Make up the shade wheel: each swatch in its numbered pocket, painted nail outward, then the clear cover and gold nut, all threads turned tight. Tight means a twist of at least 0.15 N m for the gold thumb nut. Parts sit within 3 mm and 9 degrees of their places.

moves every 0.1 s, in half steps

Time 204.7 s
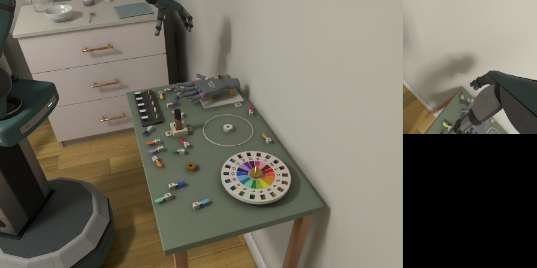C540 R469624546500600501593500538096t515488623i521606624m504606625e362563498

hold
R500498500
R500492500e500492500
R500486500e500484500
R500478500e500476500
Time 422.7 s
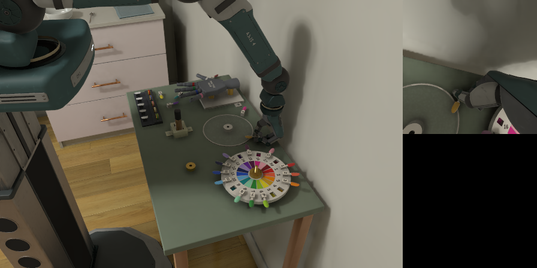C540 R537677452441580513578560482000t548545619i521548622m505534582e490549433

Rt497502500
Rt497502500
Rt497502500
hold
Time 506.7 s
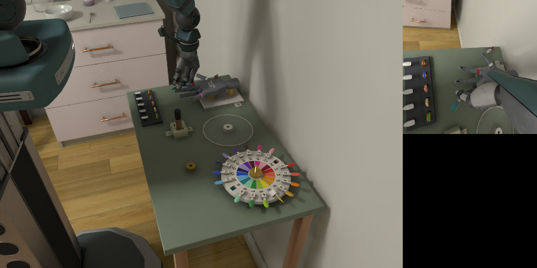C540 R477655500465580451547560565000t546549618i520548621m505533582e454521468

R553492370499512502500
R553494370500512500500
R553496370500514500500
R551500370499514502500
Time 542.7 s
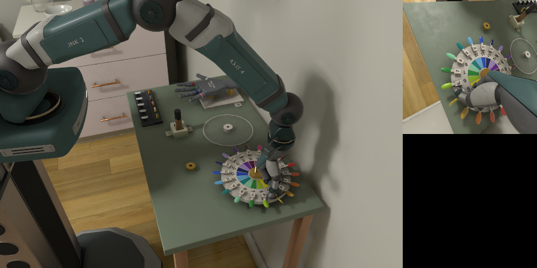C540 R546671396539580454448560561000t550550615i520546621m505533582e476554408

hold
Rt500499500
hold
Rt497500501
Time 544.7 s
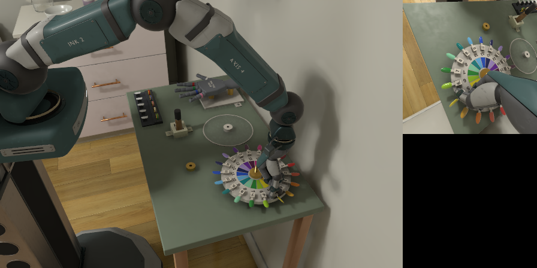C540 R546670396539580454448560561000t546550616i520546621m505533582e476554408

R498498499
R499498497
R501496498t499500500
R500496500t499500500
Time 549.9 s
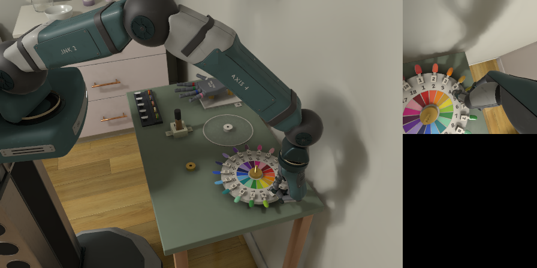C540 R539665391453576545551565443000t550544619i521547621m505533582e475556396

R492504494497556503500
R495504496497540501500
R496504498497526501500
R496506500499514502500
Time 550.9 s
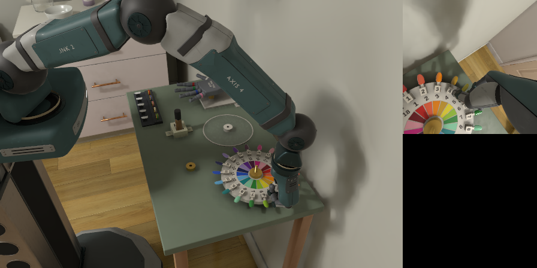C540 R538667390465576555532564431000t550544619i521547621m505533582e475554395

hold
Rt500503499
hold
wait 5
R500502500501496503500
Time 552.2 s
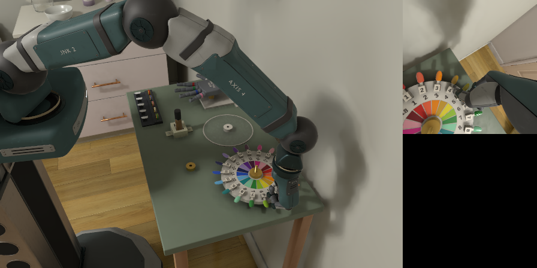C540 R538668390463575554533565432000t550547617i521547621m505533582e475556395

R500508500
R500506500
R500506500
R500504500
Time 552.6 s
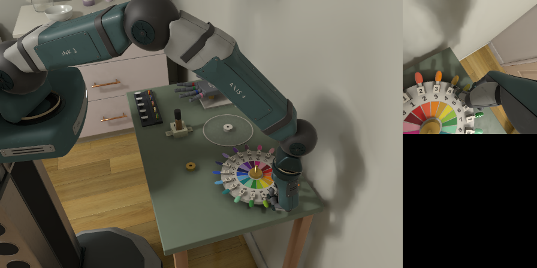C540 R538670390463575554533565432000t550547617i521547621m505533582e476557395

R500504500
hold
R500502500i500501500
Ri500502500
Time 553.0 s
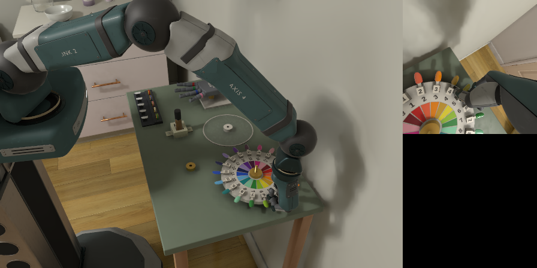C540 R538670390463575554533565432000t550547617i521547621m505533582e476558395

Rt500499500
Rt500498500
hold
Rt500499500i500501501
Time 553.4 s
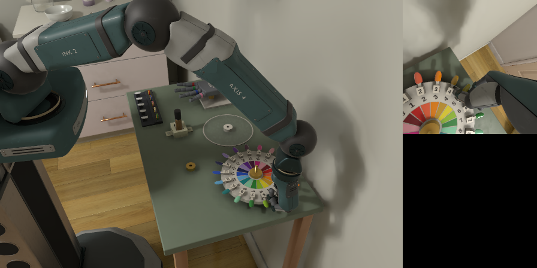C540 R538670390463575554533565432000t550546617i521547621m505533582e476558395

Rt500501500i500499500
hold
Rt500502500
Rt500502499
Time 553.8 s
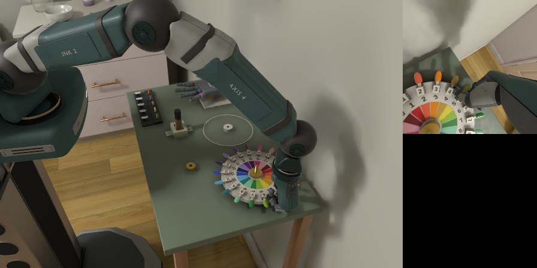C540 R538670390463575554533565432000t550546618i521546621m505533582e476558395

Ri500501501
Rt500500499i500502501
R500498500
R500496500t500501500i500503501
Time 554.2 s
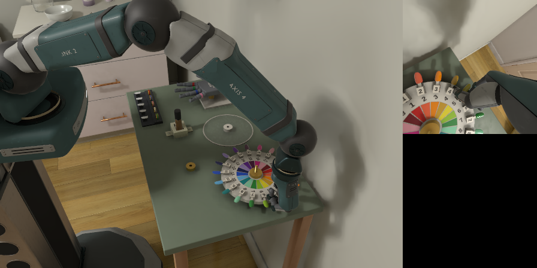C540 R538670390463575554533565432000t550547617i521547621m505533582e476558395

R500496500t500502499i500502500
R500496500t500501500i500500499
R500496500i500499499
hold
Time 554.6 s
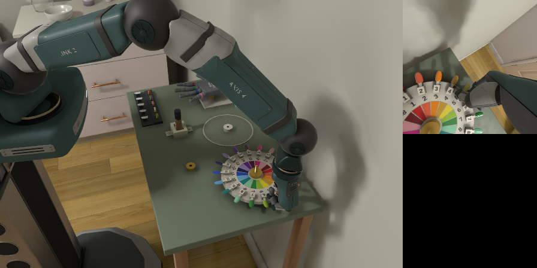C540 R538669390463575554533565432000t550548616i521548621m505533582e476557395

Ri500498500
hold
Ri500499500
hold
Rt498500500
Rt499500500
hold
Rt500501499
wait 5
Rt500501500
hold
hold
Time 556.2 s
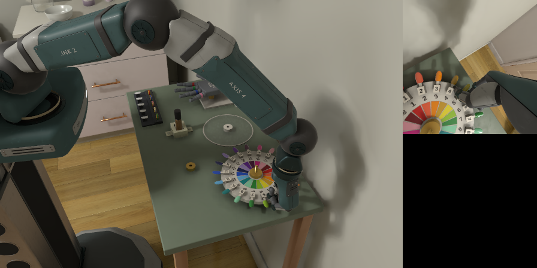C540 R538669390463575554533565432000t549549616i521547621m505533582e476557395

R502502501501486498500t500499500
R502504501502476496500t500499500
R502504501502482496500
R500504500
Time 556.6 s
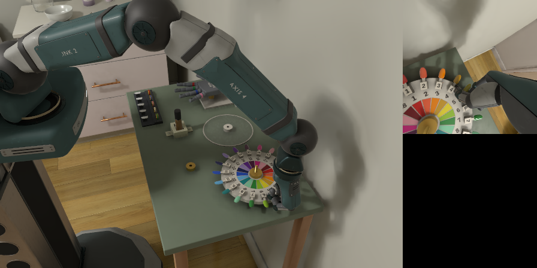C540 R538670390458576550542565437000t549549616i521547621m505533582e476558395

hold
R500504500500500500500i500501500
Ri500501501
R500504500t500498500i500502501
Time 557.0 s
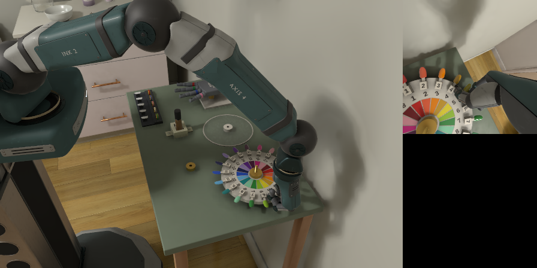C540 R538670390458576550542565437000t549548616i521546621m505533582e476558395

hold
Rt500498500i500504501
Rt500499500i500504502
Rt500501500i500504502
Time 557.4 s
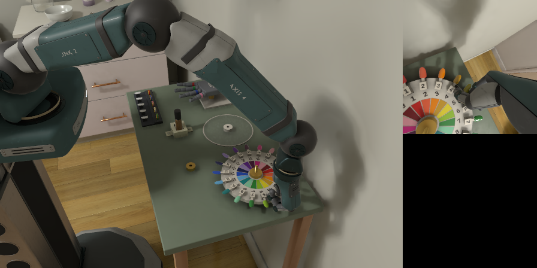C540 R538671390458576550542565437000t550547615i520546620m505533582e476558395

Rt500503499
Rt500504499
Rt500504499i501504502
hold
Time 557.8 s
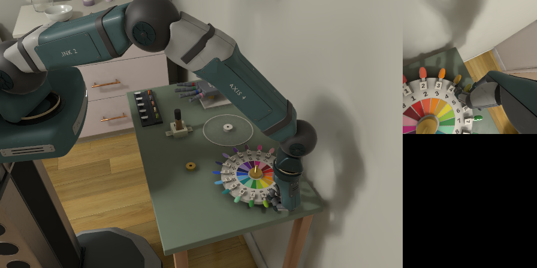C540 R538670390458576550542565437000t550549615i521546621m505533582e476558395

R500502500500502500500t500502499
R499502502498512499500t500499500
R498500504497520497500t500498500
R498500504t500497500i500503501
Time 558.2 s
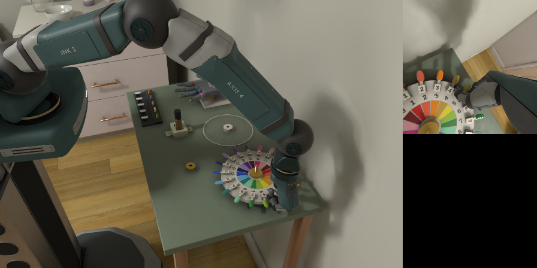C540 R538670390464577553538564432000t550548615i521547621m505533582e475556395

R498502504500506500500i500503501
R499502502t500502499
R500502500500500500500t500504499
hold
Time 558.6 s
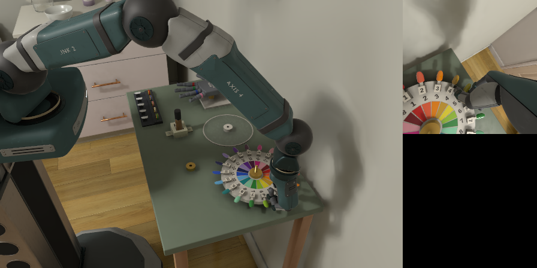C540 R538670390465577553537563432000t550549614i521547621m505533582e475556395

Rt500503499i500502501
hold
Rt496501501
Rt495500501
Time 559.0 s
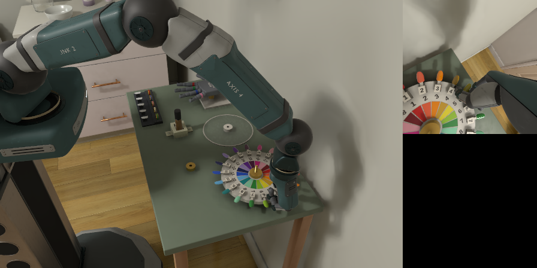C540 R538670390465577553537563432000t549550614i520547621m505533582e475556395

hold
Rt497499501
Rt498499501
hold
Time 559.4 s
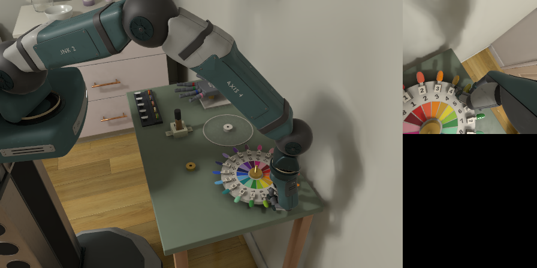C540 R538670390465577553537563432000t548549615i520547621m505533582e475556395

hold
hold
hold
Rt498500500
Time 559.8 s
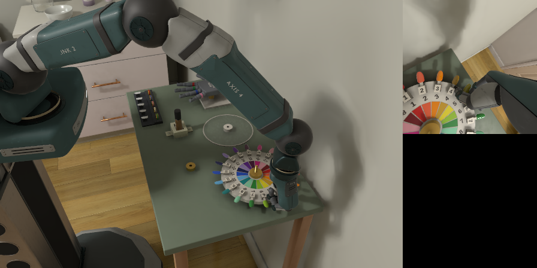C540 R538670390465577553537563432000t548549615i520547621m505533582e475556395

hold
hold
hold
hold
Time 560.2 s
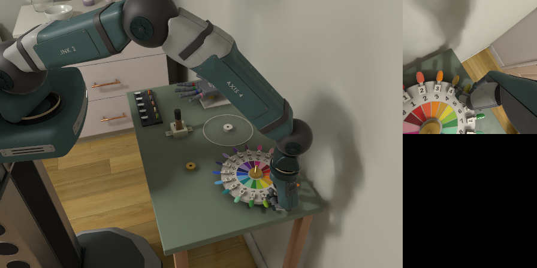C540 R538670390465577553537563432000t547549615i520547621m505533582e475556395

R499500502500500496500
R499500502497500492500
R499500502499500488500
R499500502497502488500
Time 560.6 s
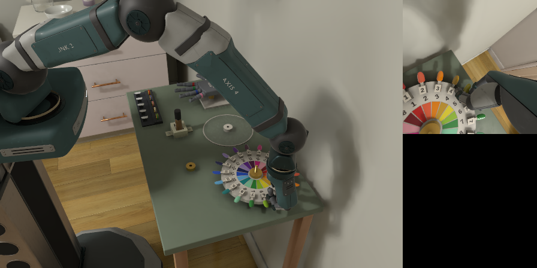C540 R538670390470580552541560431000t547549615i520547621m505533582e474553395

R499502502498502486500
R499500502497502483500
R499500502498502486500t497504499i500501500
R499500502497502488500t497506499i501501501
